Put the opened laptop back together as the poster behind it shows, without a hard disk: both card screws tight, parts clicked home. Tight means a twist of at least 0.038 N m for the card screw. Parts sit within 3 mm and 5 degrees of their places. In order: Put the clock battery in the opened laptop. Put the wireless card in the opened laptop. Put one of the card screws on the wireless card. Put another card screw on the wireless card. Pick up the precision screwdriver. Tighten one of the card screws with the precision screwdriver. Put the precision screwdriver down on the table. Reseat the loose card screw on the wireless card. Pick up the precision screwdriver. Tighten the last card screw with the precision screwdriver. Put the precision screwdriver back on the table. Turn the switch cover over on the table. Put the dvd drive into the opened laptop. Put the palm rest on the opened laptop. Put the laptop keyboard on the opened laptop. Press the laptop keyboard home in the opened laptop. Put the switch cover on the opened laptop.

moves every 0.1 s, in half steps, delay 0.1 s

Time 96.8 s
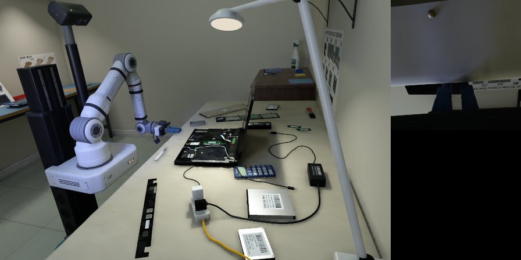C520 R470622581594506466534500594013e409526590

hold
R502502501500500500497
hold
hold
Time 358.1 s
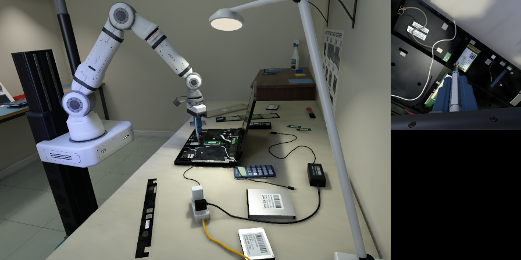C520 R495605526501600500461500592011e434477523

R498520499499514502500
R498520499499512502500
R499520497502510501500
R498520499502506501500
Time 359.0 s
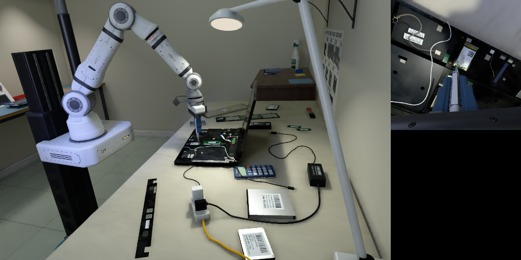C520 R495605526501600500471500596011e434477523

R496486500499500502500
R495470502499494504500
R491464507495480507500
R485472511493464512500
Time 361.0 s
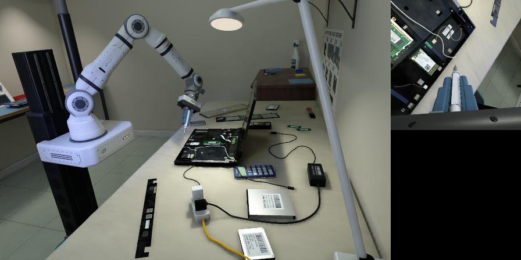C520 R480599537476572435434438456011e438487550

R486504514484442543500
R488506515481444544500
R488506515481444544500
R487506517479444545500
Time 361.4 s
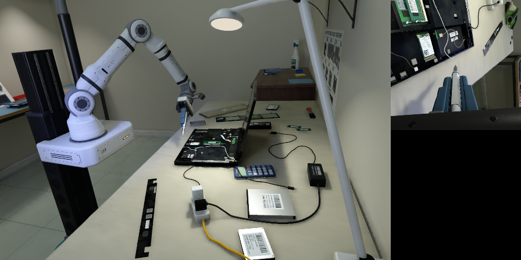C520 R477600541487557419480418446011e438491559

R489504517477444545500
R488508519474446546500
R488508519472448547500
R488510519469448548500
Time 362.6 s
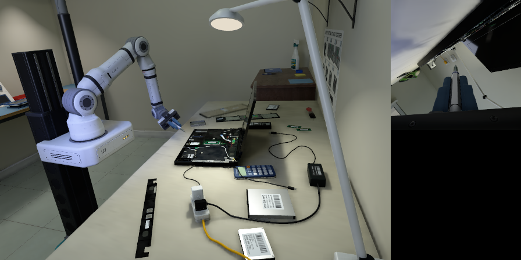C520 R470606554555511417578457546011e428509589

R488532527457462529500
R488540525463468524500
R490540520475480516500
R493538512486490508500
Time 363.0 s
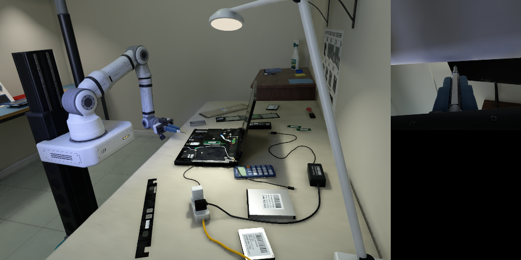C520 R468615561576501435565496576011e424523600

R496530505495496502500
R499522502
R500514500
R500508500
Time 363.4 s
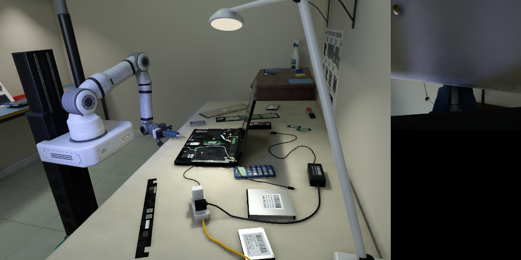C520 R467620562578499437563500578011e424528601

R500504500
hold
hold
R500502500500500500521
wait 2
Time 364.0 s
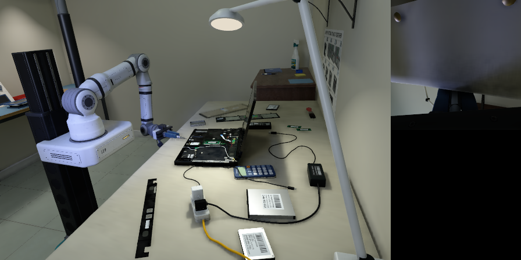C520 R467621562578499437563500578011e424529602

hold
hold
hold
hold
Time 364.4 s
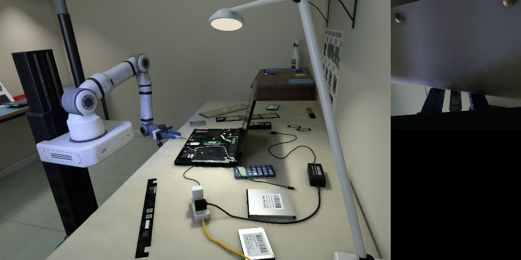C520 R467621562578500437563499578032e424529602

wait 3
R500498500
R500494500
R500482500501502498500
R499466497506508496500
R498454495512516490500
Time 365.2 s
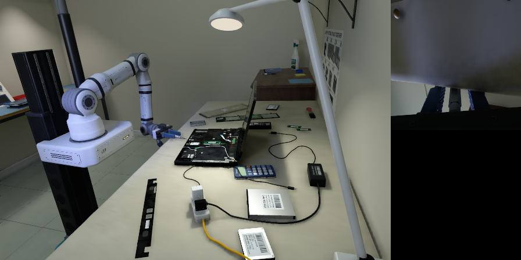C520 R467620562578499437563499578032e424527601

R497450492522528482500
R497454492530538477500
R495464490534544472500
R495474490537548471500
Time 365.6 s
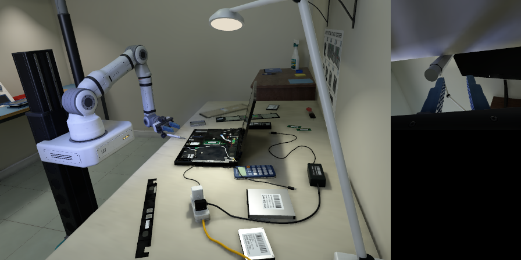C520 R466610561564502423575480563032e423516597

R494480493537548471500
R494484493537548469500
R492490493537550469500
R493492495539550470500
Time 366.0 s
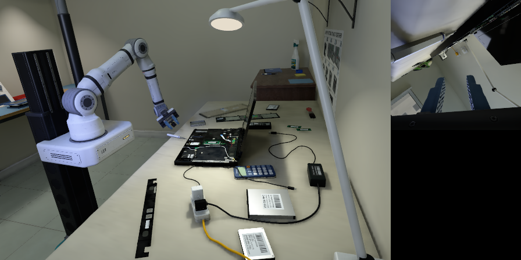C520 R465605559532516407583447519032e428507588

R494494498540550468500
R494498500541552466500
R496502500542552467500
R496504500542552467500
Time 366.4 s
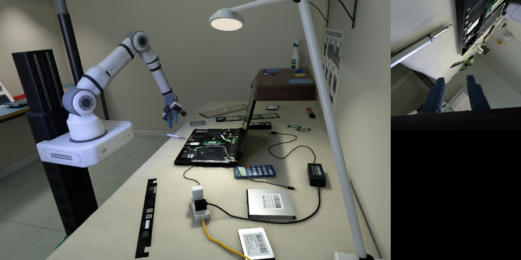C520 R463604558506537407569431477032e430501580

R497504503542554469500
R498506506542554469500
R500508506540552468500
R502510507540550468500
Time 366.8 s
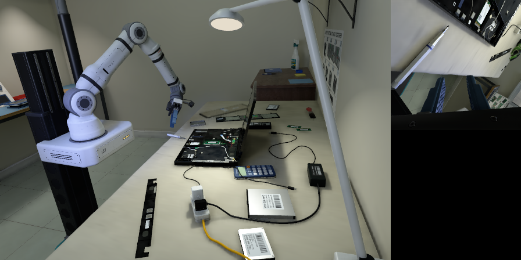C520 R463605559485565425533432434032e431491569

R503512508540550468500
R504512506540550468500
R505514508540550468500
R507516509540550468500
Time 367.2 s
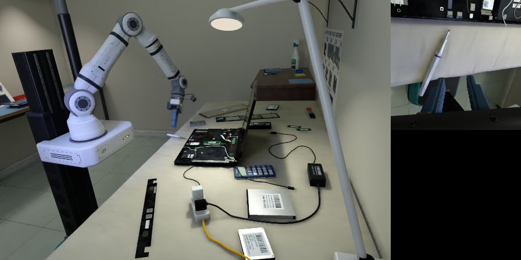C520 R463608560481587455490452413032e429482557

R508520507540550468500
R508524507538546472500
R509528505533538476500
R509526504522528481500
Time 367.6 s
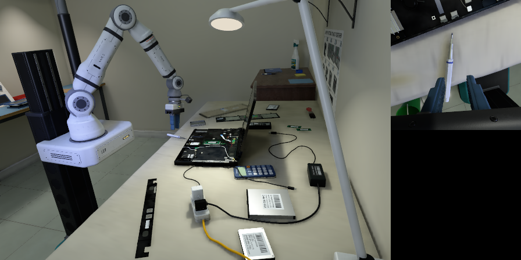C520 R465612562491599487450485415032e426476547

R506520502513516488500
R502514501507508494500
hold
hold
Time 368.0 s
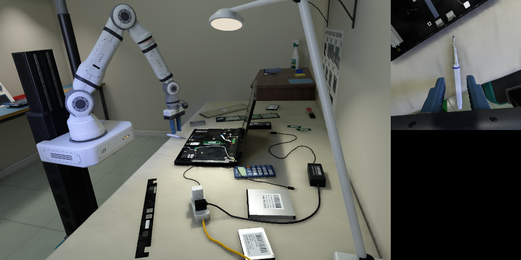C520 R466617563501600500437500422032e427476545

hold
R497504501
R495512502
R495520502
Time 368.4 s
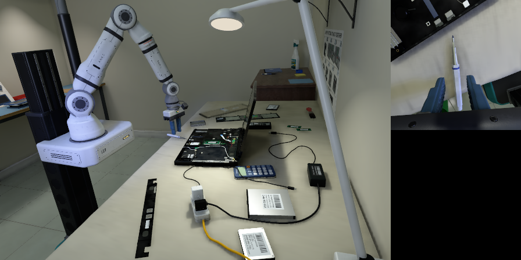C520 R466618563501600500437500422032e427476545

R495526502
R496526500
R498522499
R500516500
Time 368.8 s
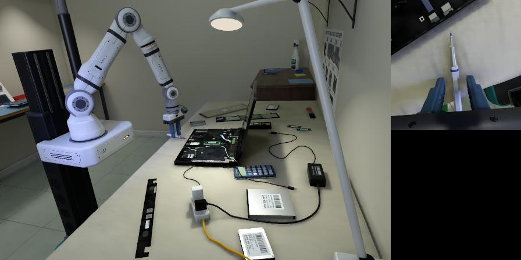C520 R465624563501600500437500422032e431480547

R500510500
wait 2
R500502500
R500500500500500500497
hold
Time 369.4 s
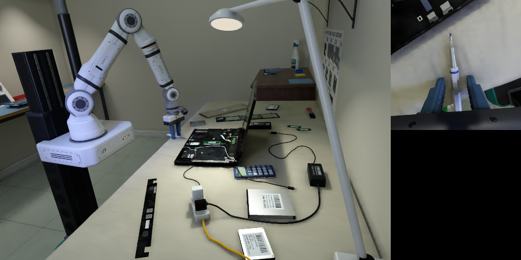C520 R465624563500600500437500422032e432480548

hold
R500500500500500500497
hold
R500500500500500500497
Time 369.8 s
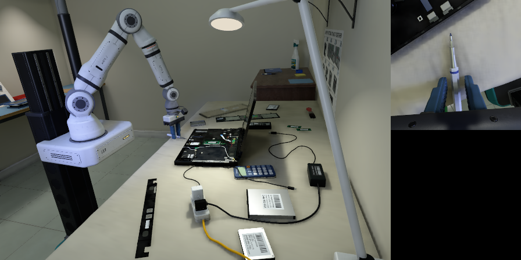C520 R465624563500600500437500422026e432480547

hold
R500500500500500500497
hold
R500500500500500500497
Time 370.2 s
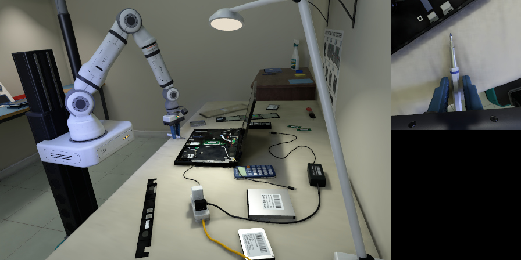C520 R465624563500600500437500422020e432480548

hold
R500500500500500500497
hold
R500500500500500500497
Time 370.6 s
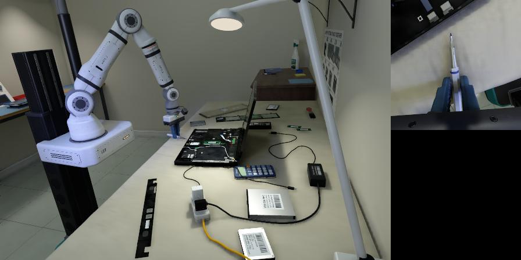C520 R465624563500600500437500422014e432480547

hold
R500500500500500500497
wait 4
R500492500
R499482497500498500500
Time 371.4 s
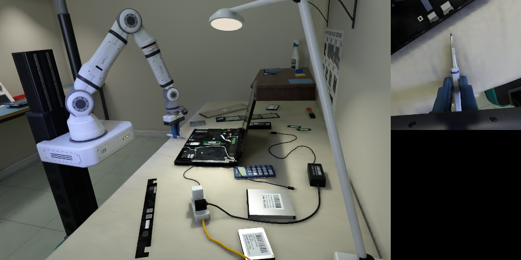C520 R465624563500600500437500422012e432480548

R496468488500488500500
R494460476500476500500
R493458463500460500500
R490462453500446500500
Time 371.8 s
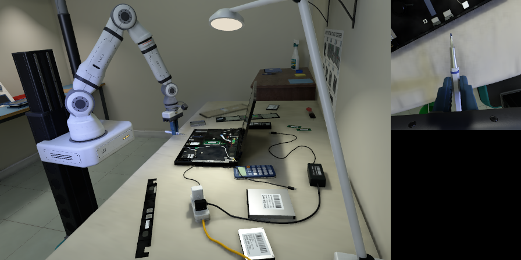C520 R464617560500600500447500415012e427476544

R490470447500438500500
R487478444500434500500
R487484444500432500500
R487490444498430499500
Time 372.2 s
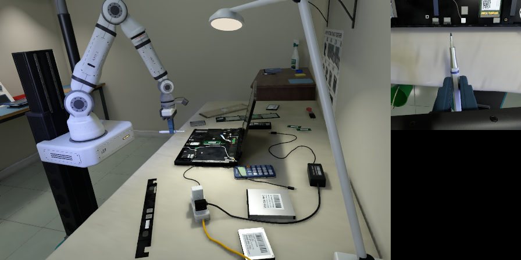C520 R461611547501600501497501400012e421469534

R488494442498430499500
R488498440497430501500
R487502439497430501500
R488506442498430499500
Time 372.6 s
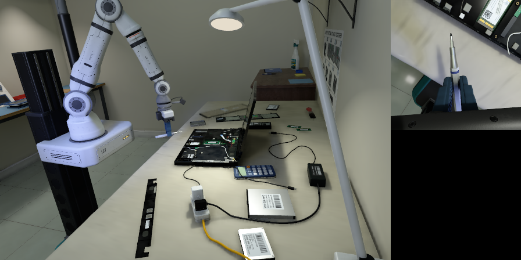C520 R458610534500600500548500412012e419468528

R487510444500432500500
R489514444500434500500
R489522444498436499500
R488530446498440499500
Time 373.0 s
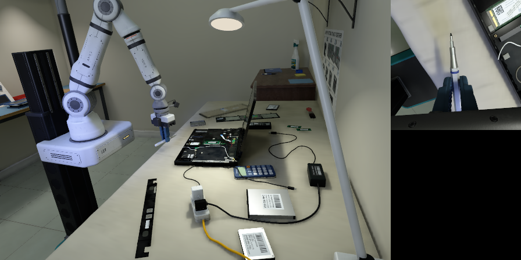C520 R456613524500600501580500440012e420468522

R489538455497450501500
R492540465498464499500
R495534479500480500500
R496526488
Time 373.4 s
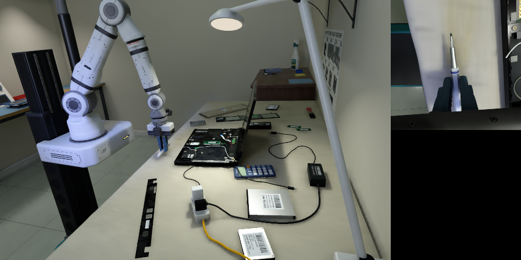C520 R454621515501600500595500469012e427472517

R500516496
R501508498498500499500
R500504500
hold
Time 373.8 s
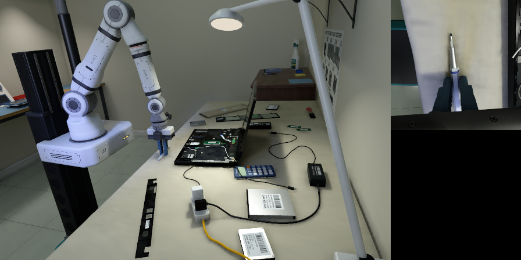C520 R454624514500600500596499470012e431475515

hold
R500500500500500500494
R500500500500500500519
hold
hold
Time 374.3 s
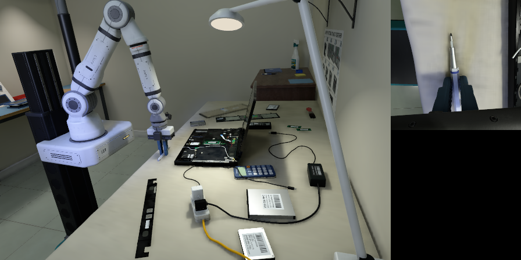C520 R454624514501600500596499471021e431475515

hold
hold
hold
R498498499
R498490499
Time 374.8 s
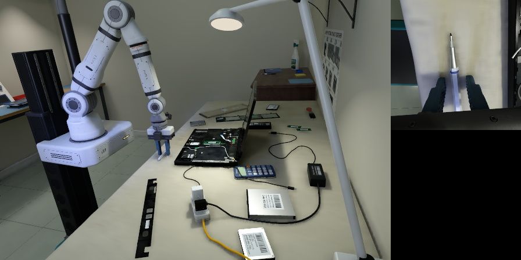C520 R454624514501600500596499471030e431475515

R500478500
R504460500
R509444499
R516430497
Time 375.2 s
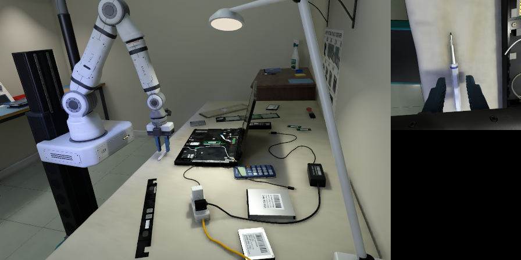C520 R454618514501600500596499470031e427472516

R521424495
R524426494
R524434494
R519452494
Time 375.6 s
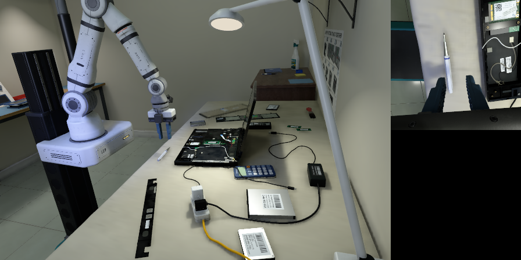C520 R459601512501600500596499471031e410463517

R511470498
R504486500
hold
hold
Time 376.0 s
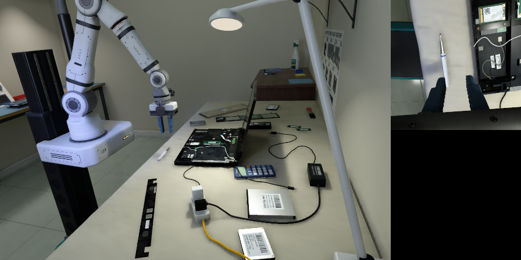C520 R461597512501600500596499470031e407462517

hold
R499500491500506500524
R500500478500514500500
R498502461500528500500
R496504447500540500500
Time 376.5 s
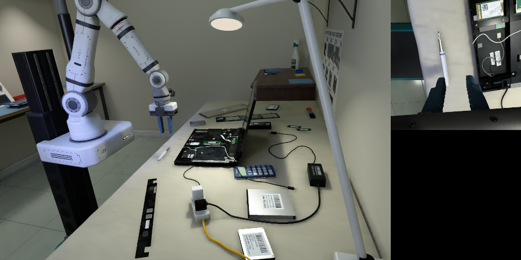C520 R461597510501600500594499466035e407462516

R494506438500554500500
R494506431500562500500
R493508427500566500500
R494508425500568500500
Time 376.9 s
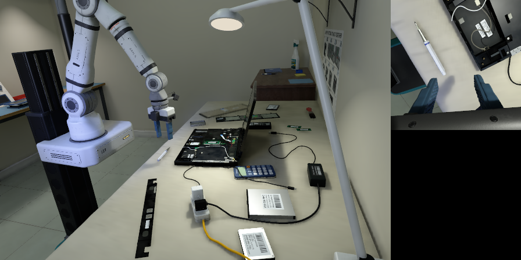C520 R460598497500600500575500434055e408463510

R492510424500570500500
R493510423500570500500
R493512423500570500500
R492512424499568502500
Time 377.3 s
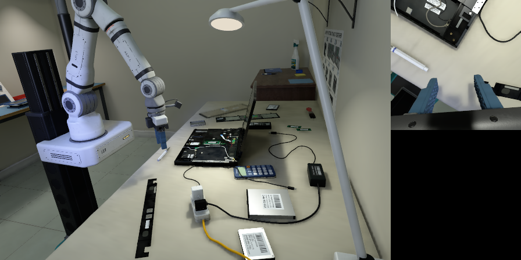C520 R458600481501600500532500405055e410465502

R492510424499566502500
R493510427498566499500
R493512427498566499500
R493512427500566500500
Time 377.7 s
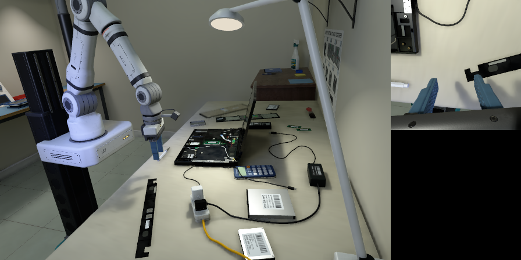C520 R457602465500600500482500402055e412468494

R492512424500566500500
R493512423498568499500
R493514423500570500500
R493516423500570500500
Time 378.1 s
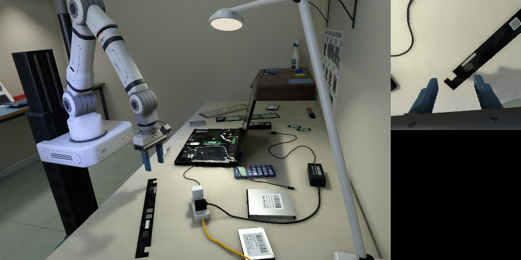C520 R455605447501600500432500427055e413473482

R494516421500570500500
R494516421500568500500
R492516424500562500500
R492516431497552501500
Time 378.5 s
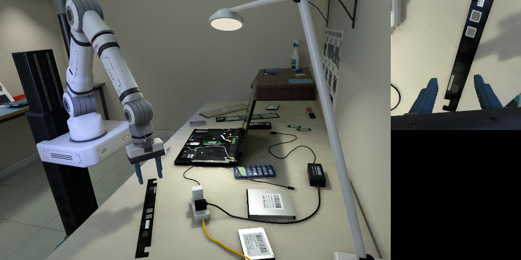C520 R454609432501600501407501464055e414477474

R494512447497534501500
R497508467500520500500
R499504485
hold
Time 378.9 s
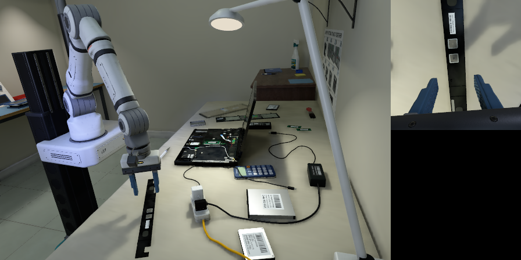C520 R452611420500600500400500492055e414482467

hold
hold
R500506500
R500514500
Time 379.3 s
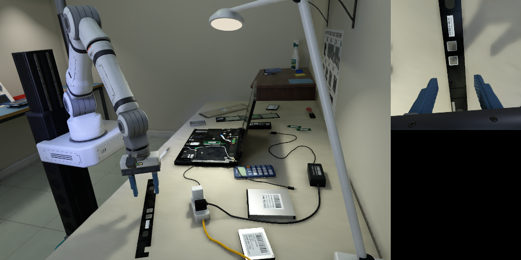C520 R452612420500600500400500492055e414482466

R501526498
R501536498
R500540500
R500538500
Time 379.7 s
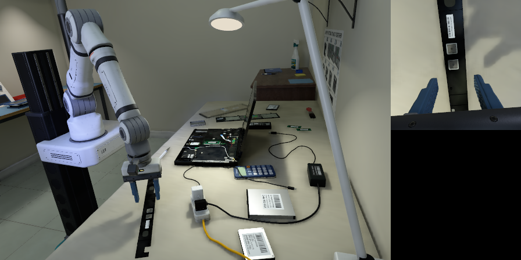C520 R453618419500600500400500492055e416485464

R500530500
R500522500
R500514500
R500508500
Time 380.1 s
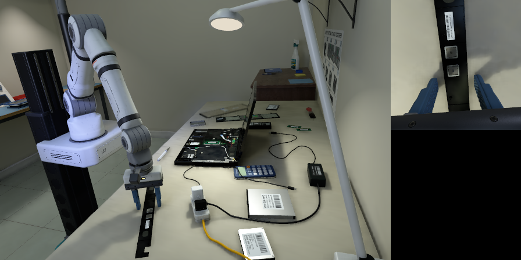C520 R453624420500600500400500492055e418490461

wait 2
R500502500
R500500500
R500500500500500500497
R500500500498500499508
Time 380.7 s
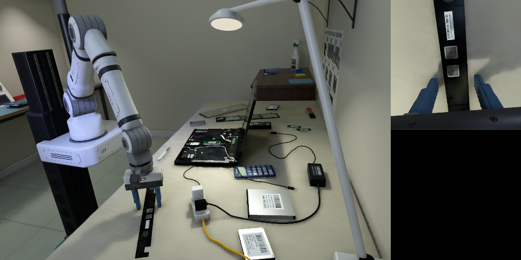C520 R453624420500600500400500492055e418490461

hold
R500500500500500500497
hold
hold
R500500500501500498508
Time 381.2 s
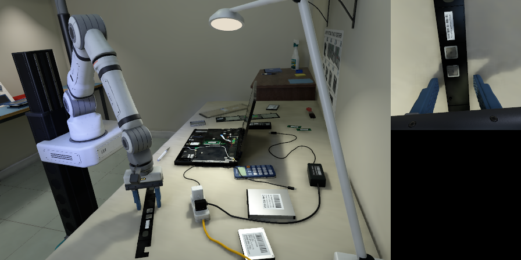C520 R453624420500600500400500492053e419490461

hold
R500500500500500500500
R500500500500500500497
hold
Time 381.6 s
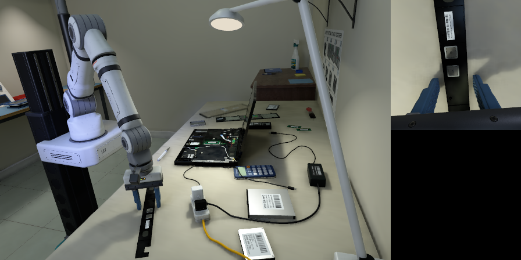C520 R453624420500600500400500492051e418490461

hold
R500500500500500500497
hold
R500500500500500500497
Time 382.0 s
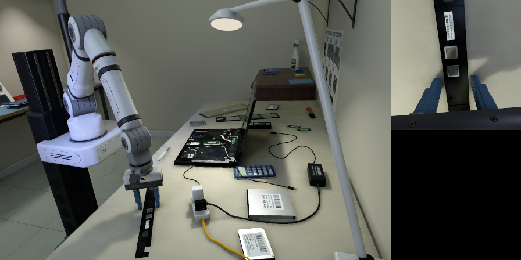C520 R453624420501600500400501492045e418490461

hold
R500500500500500500497
hold
R500500500500500500497
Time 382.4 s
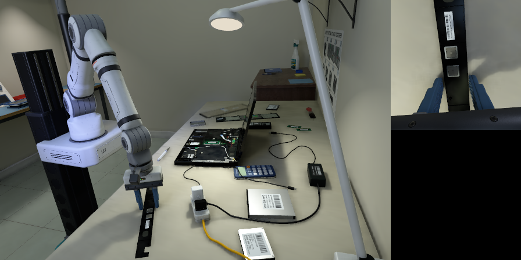C520 R453624420500600500400500492039e418490461

hold
R500500500500500500497
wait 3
R497500497500496500500
R493500491500490500500
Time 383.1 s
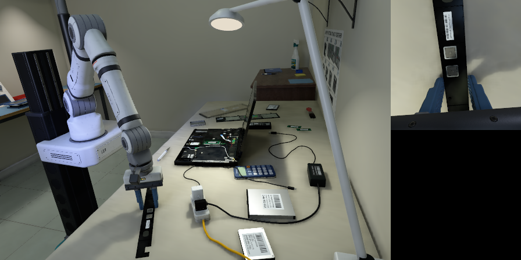C520 R452624419500600500400500491036e418490461

R487500484500484500500
R482500480500478500500
R477500476500472500500
R474500473500470500500
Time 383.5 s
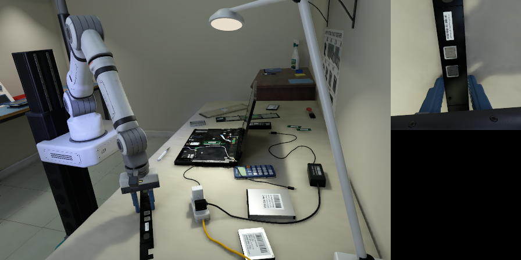C520 R450624416500600500402500479036e417490459

R475500471500470500500
R475500471498470499500
R474500473498470499500
R474500473500470500500
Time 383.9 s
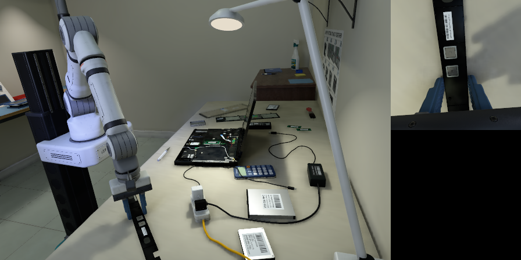C520 R444624410501600500410501457036e413491456

R475500471499470502500
R476500472499470502500
R476500472500470500500
R475500471500470500500
